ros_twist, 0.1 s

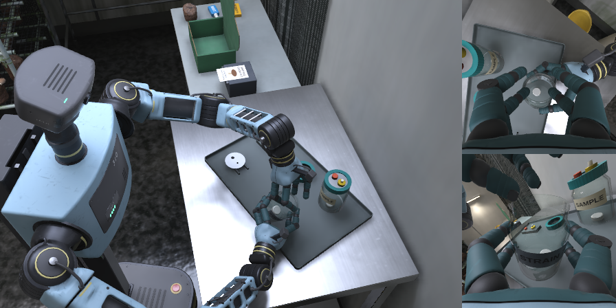R 525 126 87, 22 98 4, 86 -17 -49, 72, tips 19 -44 131, 19 44 131, -19 44 131, -19 -44 131. L 557 103 167, 30 -22 -93, -58 -81 0, 36, tips 19 26 131, 19 -26 131, -19 -23 130, -19 23 130. Base. Camera 482 -522 1118, -9 62 -78, 99 13 -1

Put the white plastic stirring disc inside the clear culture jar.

right_twist: {linear: {x: -0.001, y: -0.003, z: -0.003}, angular: {x: -0.07, y: -0.09, z: 0.00}}
right_gripper: {position: 0.057}
right_thumb: {thumb_x: 0.000, thumb_y: 0.000, thumb_z: 0.000}
right_index: {index_x: 0.000, index_y: 0.000, index_z: 0.000}
right_middle: {middle_x: 0.000, middle_y: 0.000, middle_z: 0.000}
right_ring: {ring_x: 0.000, ring_y: 0.000, ring_z: 0.000}
left_twist: {linear: {x: -0.106, y: 0.122, z: 0.010}, angular: {x: 0.12, y: 0.12, z: -0.09}}
left_gripper: {position: 0.039}
left_thumb: {thumb_x: 0.000, thumb_y: 0.040, thumb_z: 0.000}
left_index: {index_x: 0.000, index_y: -0.042, index_z: 0.001}
left_middle: {middle_x: 0.000, middle_y: -0.046, middle_z: 0.003}
left_ring: {ring_x: 0.000, ring_y: 0.045, ring_z: 0.003}
cmd_vel: {linear: {x: 0.000, y: 0.000}, angular: {z: 0.00}}
